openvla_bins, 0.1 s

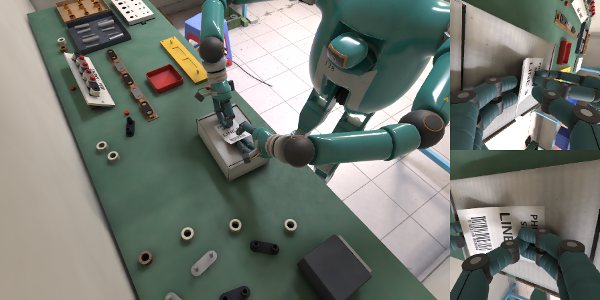R 9 -88 874, 20 84 50, -44 -38 81, 0, tips 0 -4 144, 12 0 143, -12 0 143. L 51 -38 809, -50 -17 85, -37 -84 -39, 16, tips 0 17 145, 12 -17 146, -12 -16 147. Base. Camera 751, -1 -57 -82

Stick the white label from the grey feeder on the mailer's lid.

128 128 128 128 128 128 0 128 128 128 128 128 128 128 128 128 131 131 124 125 131 131 32 128 128 128 128 128 128 128 128 128 128 128 128
